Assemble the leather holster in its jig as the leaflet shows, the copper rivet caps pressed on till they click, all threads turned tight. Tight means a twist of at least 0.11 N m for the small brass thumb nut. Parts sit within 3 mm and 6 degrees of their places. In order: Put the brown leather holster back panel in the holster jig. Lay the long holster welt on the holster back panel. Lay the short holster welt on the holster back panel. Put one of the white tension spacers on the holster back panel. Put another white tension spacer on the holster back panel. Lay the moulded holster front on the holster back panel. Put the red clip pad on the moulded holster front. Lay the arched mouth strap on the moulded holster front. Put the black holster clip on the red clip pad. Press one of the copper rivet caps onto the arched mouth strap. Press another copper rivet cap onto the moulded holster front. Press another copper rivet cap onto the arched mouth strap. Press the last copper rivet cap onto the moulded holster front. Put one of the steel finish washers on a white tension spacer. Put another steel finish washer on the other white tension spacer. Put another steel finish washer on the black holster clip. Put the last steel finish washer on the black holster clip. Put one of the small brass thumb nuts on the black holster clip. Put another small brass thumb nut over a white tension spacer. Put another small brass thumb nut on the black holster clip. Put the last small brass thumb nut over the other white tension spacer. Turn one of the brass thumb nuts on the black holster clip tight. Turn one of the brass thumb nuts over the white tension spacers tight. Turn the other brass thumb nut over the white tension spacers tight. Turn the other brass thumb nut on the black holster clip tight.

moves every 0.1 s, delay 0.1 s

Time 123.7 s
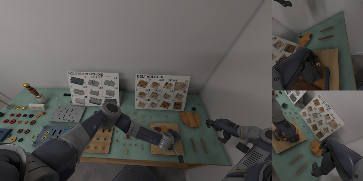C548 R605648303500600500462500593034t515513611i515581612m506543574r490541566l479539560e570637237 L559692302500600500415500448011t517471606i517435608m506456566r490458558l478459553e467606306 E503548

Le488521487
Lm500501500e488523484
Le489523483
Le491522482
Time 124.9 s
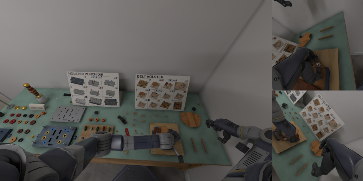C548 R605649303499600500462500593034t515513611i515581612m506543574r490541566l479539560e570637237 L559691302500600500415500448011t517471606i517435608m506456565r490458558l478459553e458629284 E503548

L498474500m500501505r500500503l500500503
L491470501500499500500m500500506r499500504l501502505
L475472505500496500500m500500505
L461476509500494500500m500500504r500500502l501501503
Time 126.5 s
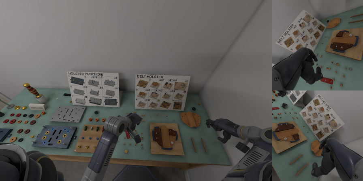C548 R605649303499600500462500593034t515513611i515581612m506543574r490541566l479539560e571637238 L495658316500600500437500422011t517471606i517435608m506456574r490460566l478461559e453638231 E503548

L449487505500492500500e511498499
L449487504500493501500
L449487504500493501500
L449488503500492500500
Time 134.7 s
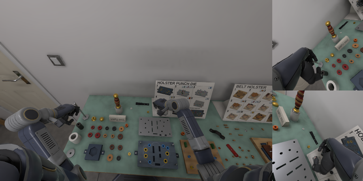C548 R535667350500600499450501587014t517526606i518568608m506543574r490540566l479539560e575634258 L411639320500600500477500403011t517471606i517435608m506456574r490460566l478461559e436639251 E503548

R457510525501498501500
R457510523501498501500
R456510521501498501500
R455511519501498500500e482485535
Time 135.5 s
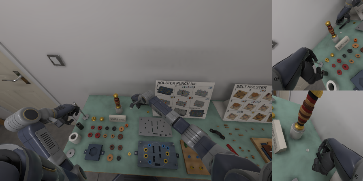C548 R496678369500600499443501582014t517526606i518568608m506543574r490540566l478539560e563622289 L411639320500600500477500403011t517471606i517435608m506456574r490460566l478461559e436639250 E503548

R487502504
hold
R502499500
hold
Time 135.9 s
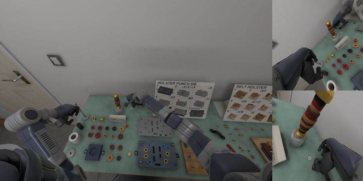C548 R488680371500600500443500582014t517526606i518568608m506543574r490540566l478539560e557619293 L411639319501600500477500403011t517471606i517435608m506456574r490460566l478461559e437639250 E503548

hold
hold
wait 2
R502499499
hold
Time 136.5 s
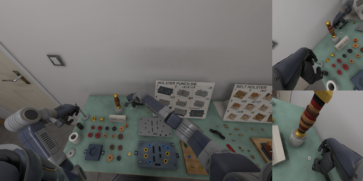C548 R489679371500600500443500582014t517526606i518568608m506543574r490540566l478539560e557619293 L411639320501600500477500403011t517471606i517435608m506456574r490460566l478461559e437639250 E503548

hold
hold
R501511498
R501522498
R502529498
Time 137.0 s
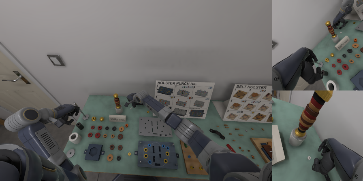C548 R489681372500600500443500582014t517526606i518568608m506543574r490540566l478539560e557620293 L411639320501600500477500403011t517471606i517435608m506456574r490460566l478461559e437639250 E503548

R501530498
R501525499
R501517499
R501511499
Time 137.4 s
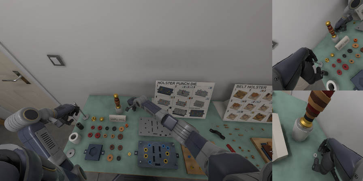C548 R489694371500600499443500582014t517526606i518568608m506543574r490540566l478539560e552620292 L411639320501600500477500403011t517471606i517435608m506456574r490460566l478461559e437639250 E503548

R501507499
R500503499
hold
hold
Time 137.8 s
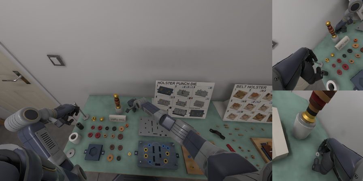C548 R489698371500600500443500582014t517526606i518567607m506543574r490540566l478539560e550620293 L411639320501600500477500403011t517471606i517435608m506456574r490460566l478461559e437639250 E503548

Rt500504500i500496500
Rt500505500
Ri500496500
Ri500496501
Ri500496501
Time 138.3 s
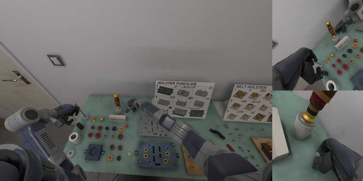C548 R489698371500600500443500582007t517531606i518563607m506543574r490540566l478539560e550620293 L411639320501600500477500403011t517471606i517435608m506456574r490460566l478461559e437639250 E503548

Rt500502500i500496500
Rt500503500i500495500
Rt500503500
Rt500500499i500499499l500500499
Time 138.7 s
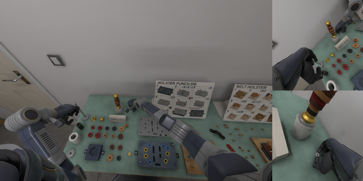C548 R489698371500600500443500582003t517533607i518559608m506543574r490540566l478539560e550620293 L411639320501600500477500403011t517471606i517435608m506456574r490460566l478461559e437639250 E503548

Rt501502498i501497498m500500497r500500497l501500497
hold
Rt501504499m500500497r500500497l501500497
Ri500497499m500500497r500500497l500500498
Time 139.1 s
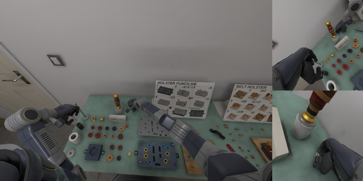C548 R489698371500600500443500582003t518533606i519559607m506543571r490540563l479539557e550620293 L411639320501600500477500403011t517471606i517435608m506456574r490460566l478461559e437639250 E503548

Rm500500497r500500497l500500498
R501499499m500500497r500500497l500500498
R501496499m500500497r500500497l500501498
R501492499
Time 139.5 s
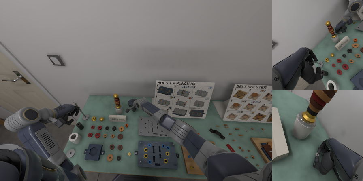C548 R489698371500600500443500582003t518533606i518559607m506543568r490540560l479539554e550620293 L411639320501600500477500403011t517471606i517435608m506456574r490460566l478461559e437639250 E503548

R501489499i501496499m500501498r500501498l500501498
R501487499
R501478499
R501469499m500500499r499502499l500501500e512497503
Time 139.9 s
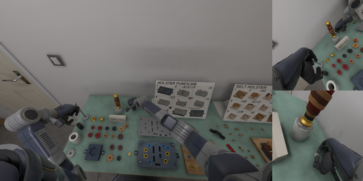C548 R489693371500600500443500582003t518533606i519559608m506544565r490541558l478541552e552620292 L411639320501600500477500403011t517471606i517435608m506456574r490460566l478461559e437639250 E503548

R500467499
R501471499500499500500
R501483499
hold
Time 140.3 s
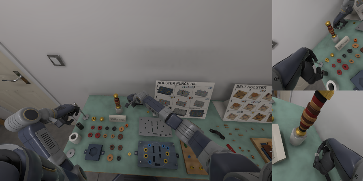C548 R489680371500600500442500582003t518533607i519559608m506544565r490543557l478542552e557620293 L411639320501600500477500403011t517471606i517435608m506456574r490460566l478461559e437639250 E503548

hold
hold
R511499492500495500500
R524499485500489500500
R536500479500484500500
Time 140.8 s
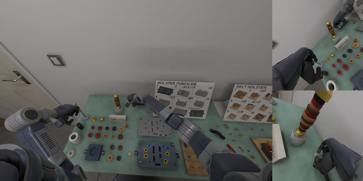C548 R491680370500600500440500580003t518533607i519559608m506544565r490543557l478542552e560620292 L411640319501600500477500403011t517471606i517435608m506456574r490460566l478461559e437639250 E503548

R543500474500480500500
R546500472500478500500
R546500472499478500500e528505478
R544500473499478500500
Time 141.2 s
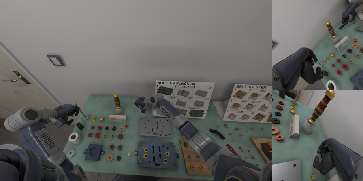C548 R511680359500600501417500556003t518533607i519559608m506544564r490543557l478542552e575626278 L411639320501600500477500403011t517471606i517435608m506456574r490460566l478461559e436639250 E503548

R542500475499479500500
R534500479499483500500
R524499485499488500500
R513500492499494500500
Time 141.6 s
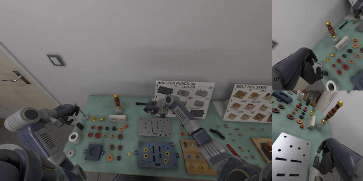C548 R526680350500600501406499533003t518533607i519559608m506544564r490543557l478542552e581627273 L411639320501600500476500403011t517471606i517435608m506456574r490460566l478461559e436639250 E503548

R505500497
hold
hold
hold
B500497500
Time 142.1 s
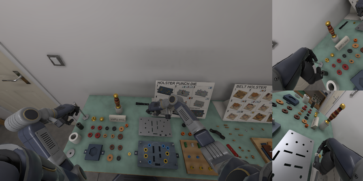C548 R529680348499600500404499528003t518533607i519559608m506544564r490543557l478542552e582627272 L411639320501600500477500403011t517471606i517435608m506456574r490460566l478461559e436639250 E503548

B499492500
B497486500
B496480500
B495473499
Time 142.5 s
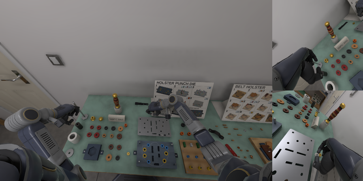C548 R530680348500600500404500528003t518533607i519559608m506544564r490543557l478542552e583627271 L412640319501600500477500403011t517471606i517435608m506456574r490460566l478461559e438639250 E503548

B494468499
B493463500
B493458500
B492453499
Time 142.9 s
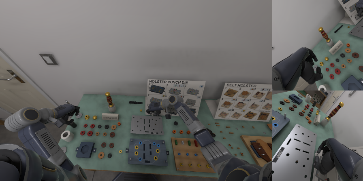C548 R530680348500600500404500528003t518533607i519559608m506544564r490543557l478542552e582627272 L411639320501600500476500403011t517471606i517435608m506456574r490460566l478461559e437639250 E503548

B491449499
B490445499
B490442499
B489439499
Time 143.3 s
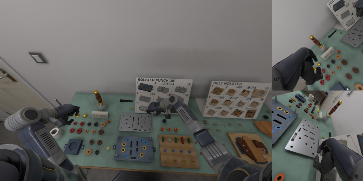C548 R530680348500600500404500528003t518533607i519559608m506544564r490543557l478542552e582627272 L411639319501600500477500403011t517471606i517435608m506456574r490460566l478461559e437639250 E503548

B489436499
B488434499
B488433499
B488432499
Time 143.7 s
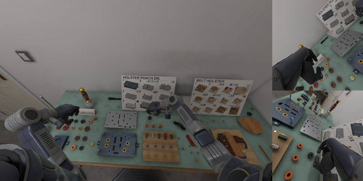C548 R529680348500600500404500528003t518533607i519559608m506544564r490543557l478542552e582627272 L411639320501600500477500403011t517471606i517435608m506456574r490460566l478461559e437639250 E503548

B488431499
B487431499
B487431499
B488432499
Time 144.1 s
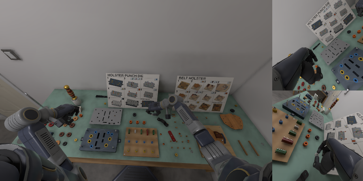C548 R529680348500600500404500528003t518533607i519559608m506544564r490543557l478542552e582627272 L411639320500600500477500403011t517471606i517435608m506456574r490460566l478461559e436639250 E503548

B489434499
B489437499
B489439499
B490442499
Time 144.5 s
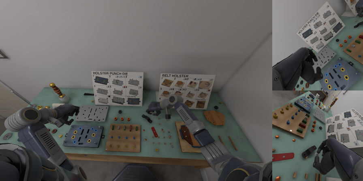C548 R529680348499600500404499528003t518533607i519559608m506544564r490543557l478542552e581627272 L411639320500600500477500403011t517471606i517435608m506456574r490460566l478461559e436639251 E503548

B490446499
B491450499
B492453500
B493458500
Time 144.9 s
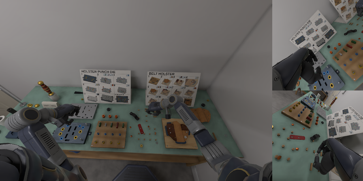C548 R529680348499600500404499528003t518533607i519559608m506544564r490543557l478542552e581627272 L411639320500600500477500403011t517471606i517435608m506456574r490460566l478461559e436639251 E503548

B493464499
B494469499
B495474500
B497480500
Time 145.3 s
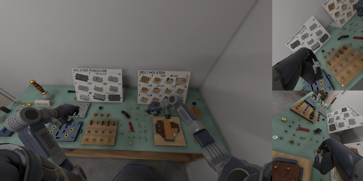C548 R529680348499600500404499528003t518533607i519559608m506544564r490543557l478542552e581627272 L411639320500600500477500403011t517471606i517435608m506456574r490460566l478461559e435639251 E503548

B498486500
B498491500
hold
hold
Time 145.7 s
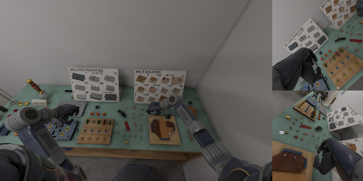C548 R529680348499600500404499528003t518533607i519559608m506544564r490543557l478542552e581627272 L411639320500600500477500403011t517471606i517435608m506456574r490460566l478461559e436639250 E503548

hold
hold
hold
hold
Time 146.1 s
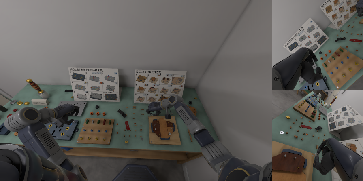C548 R529680348500600500404500528003t518533607i519559608m506544564r490543557l478542552e582627272 L411639320501600500477500403011t517471606i517435608m506456574r490460566l478461559e437639250 E503548

R513499491500493500500
R526499482500485500500
R536500475500481500500
R541500470500479500500
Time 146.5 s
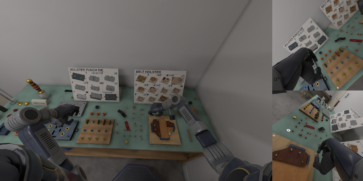C548 R535679344500600500401500517003t518533607i519559608m506544564r490543557l478542552e584627270 L411639320501600500477500403011t517471606i517435608m506456574r490460566l478461559e436639250 E503548

R544500468500478500500
R543500468500478500500e517494489
R538503471499480499500
R531506477499483499500t500504498i500496498
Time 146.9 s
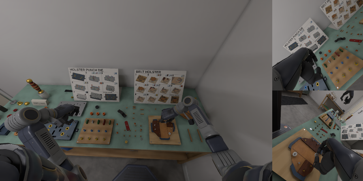C548 R553680331499600501401499485003t518533607i519558608m506544564r490543557l478542552e590626264 L411639320501600500477500403011t517471606i517435608m506456574r490460566l478461559e436639251 E503548

R519513486499490500500
R507518494499496500500
R502512497
hold
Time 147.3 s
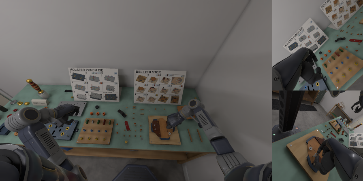C548 R562685325499600500405499469003t518533607i518558608m506544564r490543557l478542552e592625262 L411639320500600500477500403011t517471606i517435608m506456574r490460566l478461559e436639251 E503548

R500500499
hold
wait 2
R499499500
R498499501
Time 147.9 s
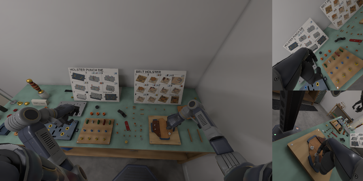C548 R562686325500600500405500469003t518533607i518558608m506544564r490543557l478542552e592625262 L411639320500600500477500403011t517471606i517435608m506456574r490460566l478461559e436639251 E503548

hold
R500501500
hold
R500501499
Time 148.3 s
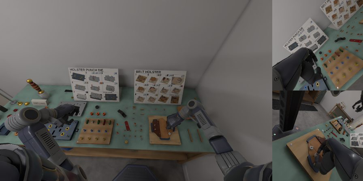C548 R562687325500600500405500469003t518533607i518558608m506544564r490543557l478542552e592625263 L411639320500600500477500403011t517471606i517435608m506456574r490460566l478461559e436639251 E503548

R500502499
R500504498
R500505499
R500507499
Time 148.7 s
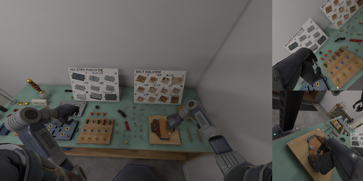C548 R562688325500600500405500469003t518533607i518558608m506544564r490543557l478542552e592625263 L411639320500600500477500403011t517471606i517435608m506456574r490460566l478461559e436639251 E503548

R500507499
R499506499
R499503499
R500501499
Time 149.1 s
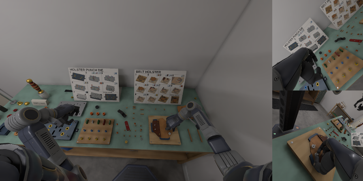C548 R562691325500600500405499469003t518533607i518558608m506544564r490543557l478542552e591625264 L411639320500600500477500403011t517471606i517435608m506456574r490460566l478461559e436639251 E503548

hold
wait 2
Rt500502499i500498499
Rt501500500i500499500
Rt500498500i500502500
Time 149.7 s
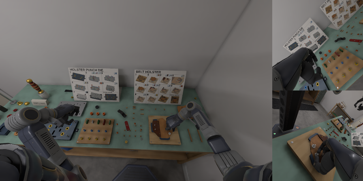C548 R562691325500600500405500469003t518533607i518558608m506544564r490543557l478542552e591625264 L411639320500600500477500403011t517471606i517435608m506456574r490460566l478461559e436639251 E503548

Rt500497500i500503500
Rt499495500i499505500
Rt499497500i499505500m500499504r500500502l500500502
Rt500499500m500500506r500500504l501498505
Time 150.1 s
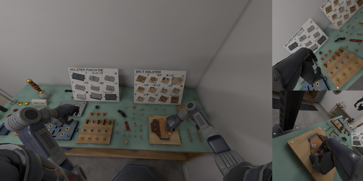C548 R562691325500600500405500469009t517529607i518562608m506544565r490543557l478542552e591625264 L411639320500600500477500403011t517471606i517435608m506456574r490460566l478461559e436639251 E503548

Rm500500506r500498506
Rm500500505r500498505l500500503
Rm500500504l500500502
R500496499r500500502
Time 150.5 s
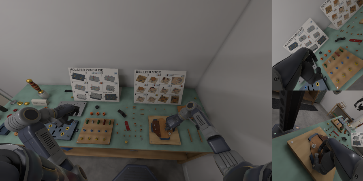C548 R562691325500600500405500469010t518529607i517565608m506543572r490541564l478540557e591625264 L411639320500600500477500403011t517471606i517435608m506456574r490460566l478461559e436639251 E503548

R500490499r500500502l501499502
R500482499
R500475499
R500472499e508495499
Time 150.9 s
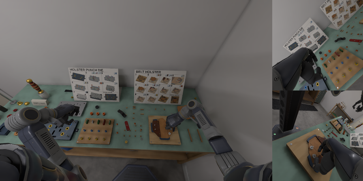C548 R562685325500600500405500469010t518529607i517565608m506544574r490540566l479539559e591625263 L411639320500600500477500403011t517471606i517435608m506456574r490460566l478461559e436639250 E503548

R500472499e508494500
R500480499e505496500
R500491499
R500498499500500500500
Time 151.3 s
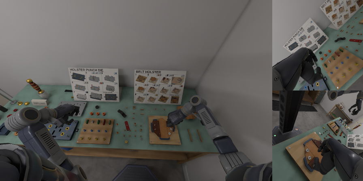C548 R562675325500600500405500469010t518529607i517565608m506544574r490540566l479539560e594623262 L411639320500600500477500403011t517471606i517435608m506456574r490460566l478461559e436639251 E503548

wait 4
R499500499
hold
hold
hold
Rt500499501i500503501m500500501
Rt500488511i499514505m499503511r500499505l500499501
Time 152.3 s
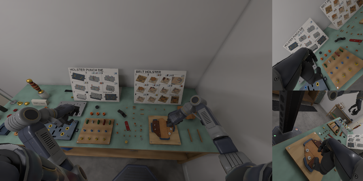C548 R562676325500600500405500469010t518529607i517565608m506544574r490540566l479539560e594623262 L411639320500600500477500403011t517471606i517435608m506456574r490460566l478461559e436639251 E503548

Rt500465515i499539508m497527535r499509529l500500517
Rt498446503i502549503m497565538r496545548l497519540
Rt496452491i505546493m499578520r497578535l492561538
Rt496470487m500555500r499578507l488582507
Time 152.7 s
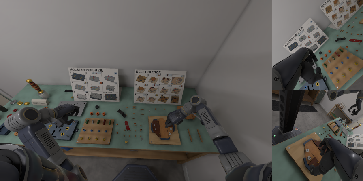C548 R562676325500600500405500469077t517495622i516603617m504571611r489551599l479540581e594623262 L411639320500600500477500403011t517471606i517435608m506456574r490460566l478461559e436639251 E503548

Rt499487490i502512494m501524494r500542493l493560487
Rm500510495r501515493l500525484
Rt501498497r500507496l501509490
Re505496501
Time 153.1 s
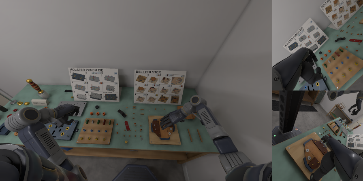C548 R562676325500600500405500469096t515464607i521629608m504627610r487625608l469620590e594623262 L411639320500600500477500403011t517471606i517435608m506456574r490460566l478461559e436639251 E503548

R499499499e514489502
Rr500501499e519483504
Re520480505
Re519479506
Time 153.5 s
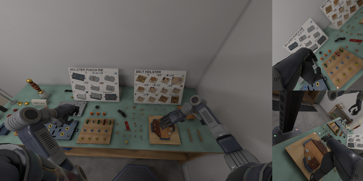C548 R561675325500600500405500469096t515464606i521630607m504630608r487631605l469625583e599619263 L411639320500600500477500403011t517471606i517435608m506456574r490460566l478461559e436639251 E503548

Re518478507
Re517477508
Re513480507
hold
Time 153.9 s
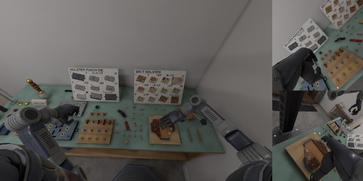C548 R562675325500600500405500469096t515464606i521630607m504630608r487631604l469625583e607609266 L411639320500600500477500403011t517471606i517435608m506456574r490460566l478461559e436639251 E503548

R500500499
hold
hold
R511499508500511500500t500504504i500495504m500496504r500496504l501497504
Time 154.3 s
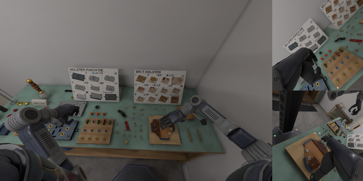C548 R562676325500600500405500469096t515464606i521630607m504630608r487631604l469625583e609607267 L411639320500600500477500403011t517471606i517435608m506456574r490460566l478461559e436639251 E503548

R523499517500521500500t500505505m500495504r500495504l502496505
R530499521500527500500m500495504r500496504e504500491
R533500524500530500500t500500499m500499500r500498502e504499491
R532500524501532500500t500503501i500497502m500499500e502502491
